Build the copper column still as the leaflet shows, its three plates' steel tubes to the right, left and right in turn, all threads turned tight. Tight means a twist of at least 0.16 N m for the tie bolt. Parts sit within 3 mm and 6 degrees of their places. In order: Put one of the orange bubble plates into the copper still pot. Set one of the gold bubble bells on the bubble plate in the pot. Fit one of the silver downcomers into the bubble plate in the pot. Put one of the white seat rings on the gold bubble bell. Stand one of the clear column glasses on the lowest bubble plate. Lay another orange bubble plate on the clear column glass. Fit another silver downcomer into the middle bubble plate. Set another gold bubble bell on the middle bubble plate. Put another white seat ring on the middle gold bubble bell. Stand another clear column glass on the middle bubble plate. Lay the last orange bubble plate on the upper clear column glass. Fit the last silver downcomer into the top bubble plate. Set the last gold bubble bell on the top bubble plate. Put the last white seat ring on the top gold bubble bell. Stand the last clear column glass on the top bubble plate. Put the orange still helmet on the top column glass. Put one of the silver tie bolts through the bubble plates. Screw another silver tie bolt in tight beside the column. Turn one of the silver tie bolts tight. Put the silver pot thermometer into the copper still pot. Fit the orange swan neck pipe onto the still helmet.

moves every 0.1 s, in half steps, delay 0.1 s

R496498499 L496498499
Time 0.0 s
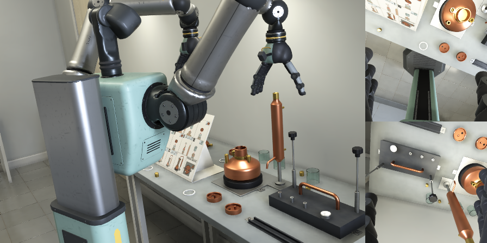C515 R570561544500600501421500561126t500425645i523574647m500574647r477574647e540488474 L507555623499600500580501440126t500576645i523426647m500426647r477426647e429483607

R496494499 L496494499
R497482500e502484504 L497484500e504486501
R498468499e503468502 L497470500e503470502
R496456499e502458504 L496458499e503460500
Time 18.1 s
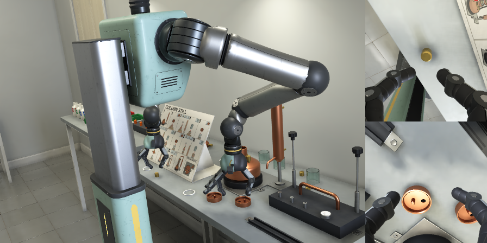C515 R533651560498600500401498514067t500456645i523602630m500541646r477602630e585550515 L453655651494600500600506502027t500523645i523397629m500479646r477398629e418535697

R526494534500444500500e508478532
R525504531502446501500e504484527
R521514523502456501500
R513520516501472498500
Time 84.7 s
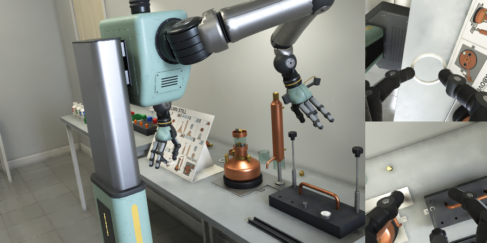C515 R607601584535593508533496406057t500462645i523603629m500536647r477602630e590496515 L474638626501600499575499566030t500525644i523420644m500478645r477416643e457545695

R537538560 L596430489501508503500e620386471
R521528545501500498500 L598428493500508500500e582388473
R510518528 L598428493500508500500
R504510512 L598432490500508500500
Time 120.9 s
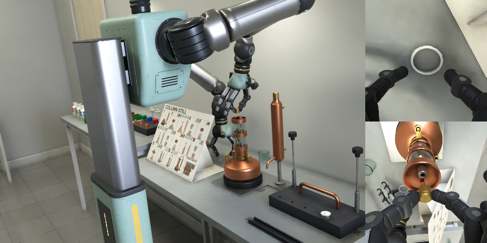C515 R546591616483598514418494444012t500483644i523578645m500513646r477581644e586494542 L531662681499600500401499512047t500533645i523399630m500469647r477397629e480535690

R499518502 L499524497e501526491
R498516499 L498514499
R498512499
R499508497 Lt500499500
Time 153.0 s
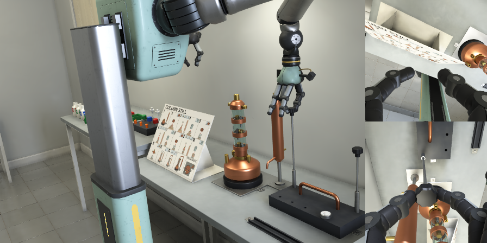C515 R588583572497600498419496442024t500479645i523580644m500521646r477585643e590478508 L505550685500600499580500440029t500524645i523398629m500477647r477398629e434463696

R506450513
R515454529
R529452555
R536448576
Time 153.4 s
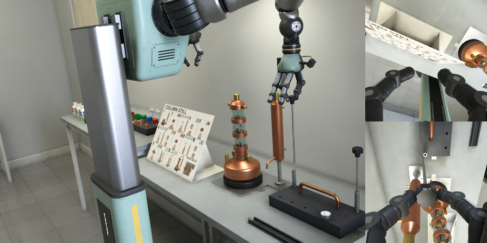C515 R589573575497600498419497442024t500479645i523580644m500521646r477585643e589473509 L505550685500600499580500440029t500524645i523398629m500477647r477398629e434463696

R534446594500496500500e488466595
R530444604500488500500e473450614
R517444609498472499500e463452619
R498444609501458498500e457464617
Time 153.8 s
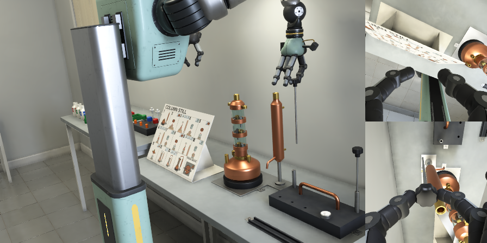C515 R597562595496600498421496438024t500479645i523580644m500521646r477585643e586465528 L506550685500600499580500440029t500524645i523398629m500477647r477398629e434463696

R465448601501450498500
R436452587501448498500
R411450566502446501500
R399446548502446501500
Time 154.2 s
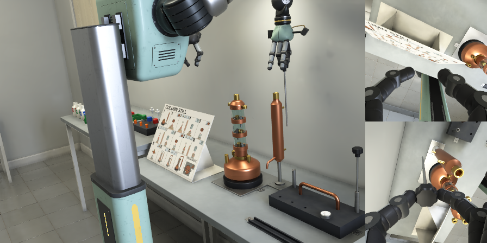C515 R591551618498600496448496415024t500479645i523580644m500521646r477585643e576458550 L505550686500600499580500440029t500524645i523398629m500477647r477398629e434463696

R394440534501448498500
R394434526500454500500e446448527
R398428521502468501500e436438520
R404428516500484500500e440446515
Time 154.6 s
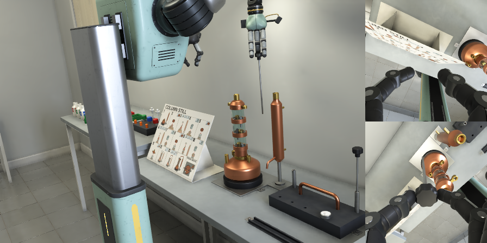C515 R568538628500600496484496401024t500479645i523580644m500521646r477585643e566447557 L505550685500600499580500440029t500524645i523398629m500477647r477398629e434463696

R416434512e451462513
R432444508e456468509
R453458503e460470503
R469472499e472480503
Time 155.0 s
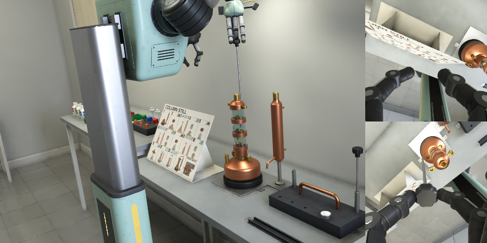C515 R550524632501600496492497400024t500479645i523580644m500521646r477585643e554437559 L505550686500600499580500440029t500524645i523398629m500477647r477398629e434463696

R486486496e488492504
Re495500504
hold
R499498497
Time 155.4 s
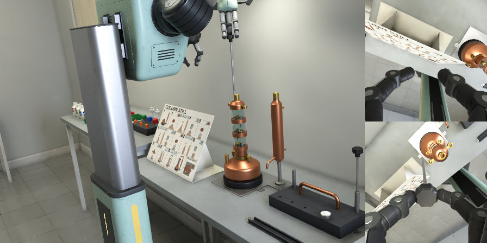C515 R546520632500600496491496400024t500479645i523580644m500521646r477585643e550434558 L505550685500600499580500440029t500524645i523398629m500477647r477398629e434463696

R496498495
R487502484
R475506472
R470508466499500502500
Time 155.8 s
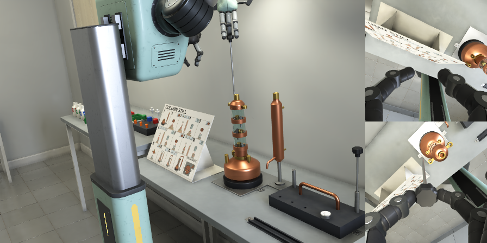C515 R545520631500600496491496400024t500479645i523580644m500521646r477585643e551434558 L505550686500600499580500440029t500524645i523398629m500477647r477398629e434463696

R473510468
R483514479
R494520491
R498522496
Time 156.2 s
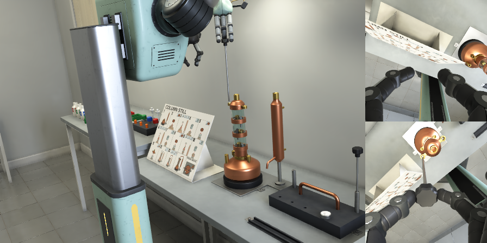C515 R539523626499600496491496400024t500479645i523580644m500521646r477585643e554434555 L505550685500600499580500440029t500524645i523398629m500477647r477398629e434463696

R499522497
R499532497
R499546494
R499562494
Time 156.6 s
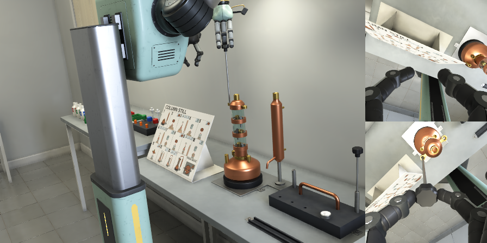C515 R539529626499600496491495400024t500479645i523580644m500521646r477585643e556437556 L505550686500600499580500440029t500524645i523398629m500477647r477398629e434463696

R499572497
R499578497
R498578496e515538524
R499578494
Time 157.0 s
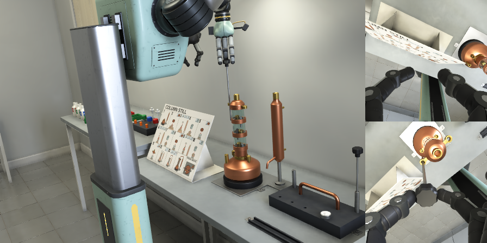C515 R539545626499600495491495400024t500479645i523580644m500521646r477585643e561446561 L505550685500600499580500440029t500524645i523398629m500477647r477398629e434463696

R498578496
R498578496
R499572494
R498556496
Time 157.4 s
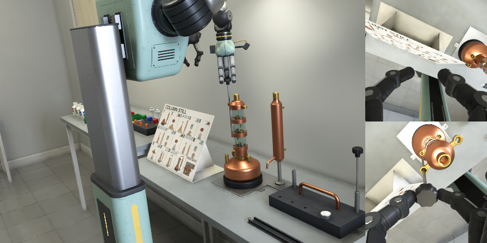C515 R539563626499600495491495401024t500479645i523580644m500521646r477585643e564455567 L505550686500600499580500440029t500524645i523398629m500477647r477398629e434463696

R499538497
R499516497
hold
hold
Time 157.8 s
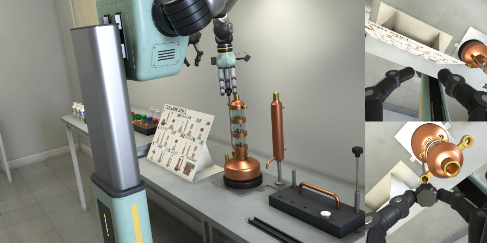C515 R539572626499600495491495400024t500479645i523580644m500521646r477585643e565461570 L505550686500600499580500440029t500524645i523398629m500477647r477398629e434463696

hold
hold
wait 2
R501496496
hold
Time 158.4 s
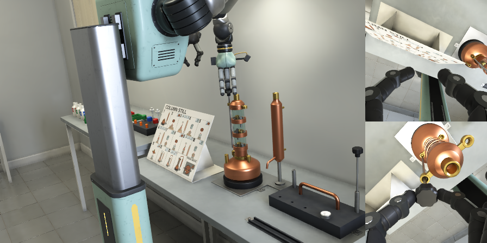C515 R539572626499600496491496400024t500479645i523580644m500521646r477585643e565461570 L505550686500600499580500440029t500524645i523398629m500477647r477398629e434463696

hold
hold
R498510496501500498500
R498520496
R498520496501500498500
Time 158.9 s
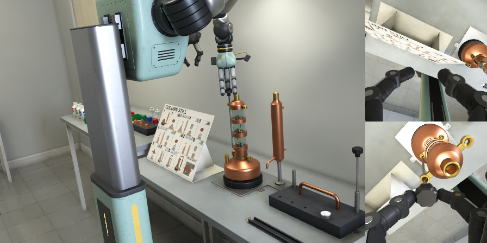C515 R539573626500600496491496400024t500479645i523580644m500521646r477585643e565461570 L505550685500600499580500440029t500524645i523398629m500477647r477398629e434463696

R499516497
R498514496
R499510497
R501506498
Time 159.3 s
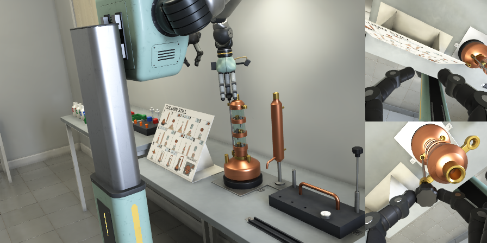C515 R539577626501600496491496400024t500479645i523580644m500521646r477585643e565464571 L505550686500600499580500440029t500524645i523398629m500477647r477398629e434463696

R502500497
hold
R503498495500500500500
hold
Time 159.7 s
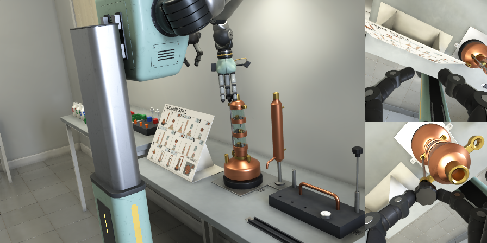C515 R539578626501600496491496400023t500479645i523580644m500520646r477585643e565465571 L505550686500600499580500440029t500524645i523398629m500477647r477398629e434463696

hold
R503498495500502500500
R503498495500504500500
R503500495501526498500
R503500495501560496500
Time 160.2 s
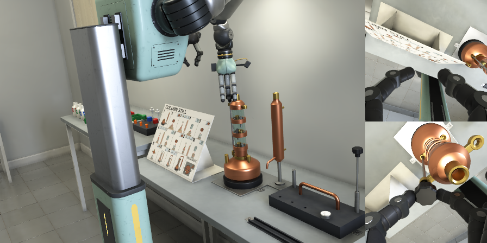C515 R539578626500600496490496401023t500479645i523580644m500520646r477585643e566465571 L505550686500600499580500440029t500524645i523398629m500477647r477398629e434463696

R503502495501582496500
R503502495501590496500
R503500492501592496500
R503500492499592497500
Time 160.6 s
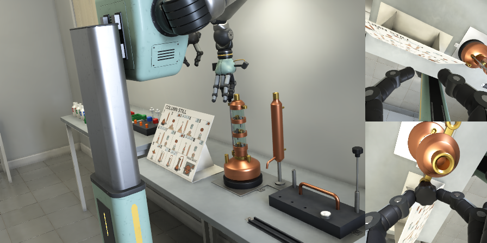C515 R539578626500600497440497420023t500479645i523580644m500520646r477585643e569470570 L505550686500600499580500440029t500524645i523398629m500477647r477398629e434463696

R501500491499592497500
R501500491499590494500
R499500490499590494500
R498500492499588494500
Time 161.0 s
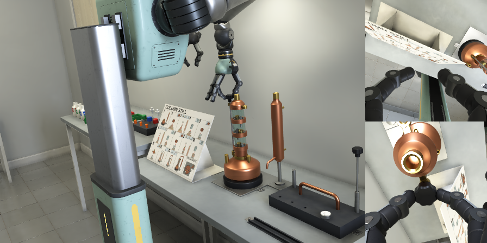C515 R540578627500600497403499475023t500478645i523580644m500519646r477585643e572476569 L505550686500600499580500440029t500524645i523398629m500477647r477398629e434463696

R498500492499558497500
R497500491
hold
hold
